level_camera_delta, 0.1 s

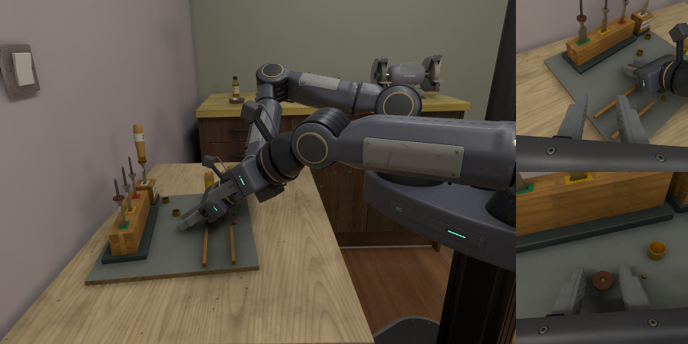R -193 406 761, -83 56 1, 1 0 100, 37. L -68 244 565, -68 55 49, 59 0 81, 31. Base. Camera 436, -1 35 94, 100 3 0

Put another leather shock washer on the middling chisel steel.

R500500500500500500484 L500500500 B500500500
